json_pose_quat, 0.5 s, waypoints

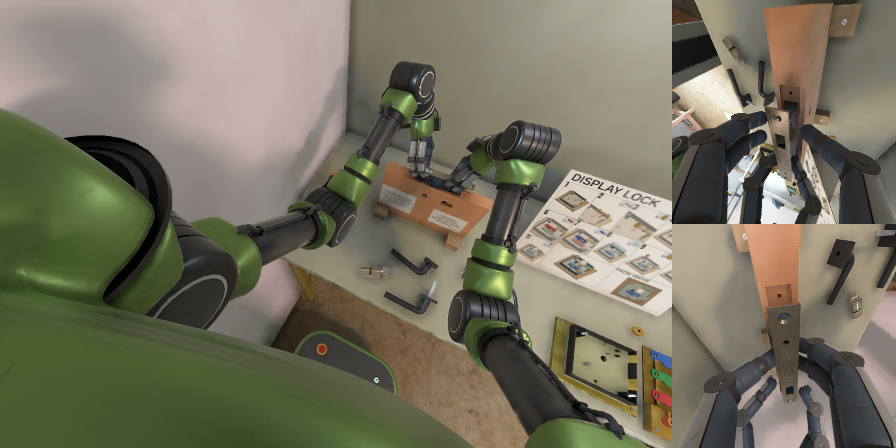R 642 -35 231, -8 35 -93, -100 -2 8, 7, tips 0 -10 144, 12 14 146, -12 14 147. L 644 46 235, -36 -36 -86, 93 -16 -33, 35, tips 0 27 145, 12 -26 147, -12 -26 147. Base. Camera 94 30 824, 42 22 -88, 46 -89 0
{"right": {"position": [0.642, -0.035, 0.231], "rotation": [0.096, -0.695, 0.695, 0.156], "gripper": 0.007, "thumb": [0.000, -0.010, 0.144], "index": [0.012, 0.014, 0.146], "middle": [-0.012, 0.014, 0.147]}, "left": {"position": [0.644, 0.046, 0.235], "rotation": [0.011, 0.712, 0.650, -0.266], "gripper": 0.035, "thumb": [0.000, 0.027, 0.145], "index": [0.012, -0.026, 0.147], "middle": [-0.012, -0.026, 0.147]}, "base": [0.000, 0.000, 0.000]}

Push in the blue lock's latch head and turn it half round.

{"right": {"position": [0.642, -0.035, 0.232], "rotation": [0.097, -0.695, 0.695, 0.157], "gripper": 0.000, "thumb": [0.000, 0.017, 0.127], "index": [0.012, -0.013, 0.133], "middle": [-0.012, -0.012, 0.135]}, "left": {"position": [0.638, 0.029, 0.238], "rotation": [-0.003, 0.709, 0.658, -0.253], "gripper": 0.036, "thumb": [0.000, 0.027, 0.146]}}
